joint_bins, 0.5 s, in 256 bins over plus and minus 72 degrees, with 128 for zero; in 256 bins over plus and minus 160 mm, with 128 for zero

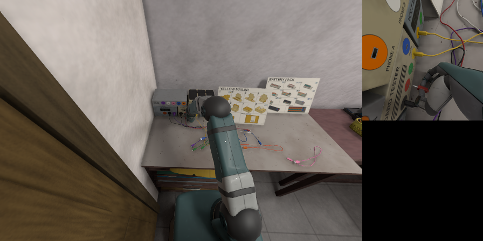R joints -13 52 86 17 134, 725 172 33, 60 59 -54, -11 -61 -78, 1, tips 17 34 107, 21 55 108, 7 45 62. Torso joints 626. Base. Camera 19 176 757, 68 3 -74, 4 -100 0

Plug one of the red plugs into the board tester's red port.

128 131 122 131 126 0 128 128 128 128 128 128 128 128 128 128 128 128 128
